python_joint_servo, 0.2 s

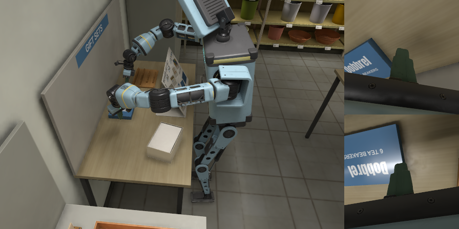R joints 103 27 -122 69 -73 51 38, 595 -199 112, 17 16 -97, -2 -99 -16, 0. L joints 98 21 -110 62 107 -65 -11, 578 147 125, 1 -17 -98, 74 66 -11, 0. Torso joints 511. Base. Camera 273 1261 1162, 0 -74 -67, -100 -2 2
right.servo_j([1.806, 0.465, -2.123, 1.200, -1.272, 0.888, 0.669])
right.gripper.move(0.000)
left.servo_j([1.717, 0.375, -1.914, 1.088, 1.866, -1.142, -0.191])
left.gripper.move(0.000)
torso.move(0.511)
base.move(0.000, 0.000, 0.000)

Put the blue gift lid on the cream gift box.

right.servo_j([1.793, 0.473, -2.116, 1.178, -1.268, 0.879, 0.648])
left.servo_j([1.684, 0.298, -1.900, 1.000, 1.893, -1.071, 0.091])
